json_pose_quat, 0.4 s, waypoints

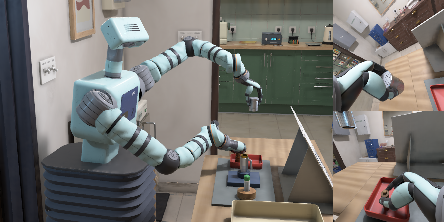R 501 229 64, -2 75 -66, 100 0 -4, 8, tips 14 25 104, 14 53 105, 6 38 53. L 545 334 253, 0 0 -100, -76 -65 0, 28, tips 13 -20 104, 17 -61 106, 4 -59 105. Camera 726 -1706 729, -26 93 -24, 96 26 -1
{"right": {"position": [0.501, 0.229, 0.064], "rotation": [0.304, -0.651, -0.637, -0.280], "gripper": 0.008, "thumb": [0.014, 0.025, 0.104], "index": [0.014, 0.053, 0.105], "middle": [0.006, 0.038, 0.053]}, "left": {"position": [0.545, 0.334, 0.253], "rotation": [0.001, -0.907, 0.420, 0.001], "gripper": 0.028, "thumb": [0.013, -0.020, 0.104], "index": [0.017, -0.061, 0.106], "middle": [0.004, -0.059, 0.105]}}

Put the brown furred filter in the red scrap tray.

{"right": {"position": [0.501, 0.229, 0.063], "rotation": [0.304, -0.651, -0.637, -0.279], "gripper": 0.013, "thumb": [0.014, 0.022, 0.104], "index": [0.014, 0.057, 0.105], "middle": [0.006, 0.037, 0.053]}, "left": {"gripper": 0.013, "thumb": [0.014, -0.044, 0.096], "index": [0.017, -0.044, 0.101], "middle": [0.005, -0.051, 0.103]}}
